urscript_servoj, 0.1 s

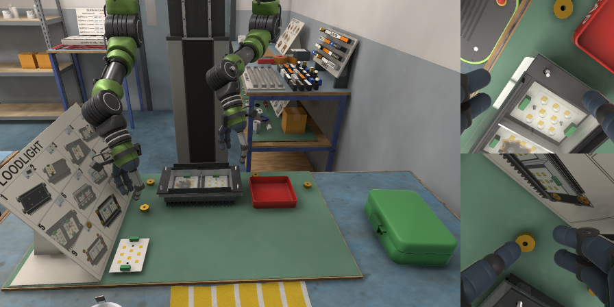R joints -1 5 67 37 -48 116, 516 -168 844, 0 0 -100, -71 -71 0, 27, tips 0 -23 145, 12 22 147, -12 22 146. L joints -30 -15 95 -37 -63 -109, 371 123 884, -2 0 -100, 87 49 -2, 79, tips 0 49 146, 12 -48 147, -12 -48 147. Torso joints 837. Base. Camera 1183 70 1347, -87 4 -50, 5 100 1
servoj([-0.0094, 0.0851, 1.1779, 0.6486, -0.8382, 2.0238]) # right
rq_move(200) # right
set_thumb([0.000, -0.023, 0.145]) # right
set_index([0.012, 0.022, 0.147]) # right
set_middle([-0.012, 0.022, 0.146]) # right
servoj([-0.5155, -0.2676, 1.6621, -0.6492, -1.1035, -1.9036]) # left
rq_move(95) # left
set_thumb([0.000, 0.049, 0.146]) # left
set_index([0.012, -0.048, 0.147]) # left
set_middle([-0.012, -0.048, 0.147]) # left
set_torso([0.837])
set_base([0.000, 0.000, 0.0000])

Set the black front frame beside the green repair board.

servoj([-0.0095, 0.0839, 1.1793, 0.6482, -0.8384, 2.0241]) # right
rq_move(199) # right
set_thumb([0.000, -0.022, 0.145]) # right
set_index([0.012, 0.021, 0.146]) # right
servoj([-0.5809, -0.1837, 1.5851, -0.5635, -0.9347, -2.1653]) # left
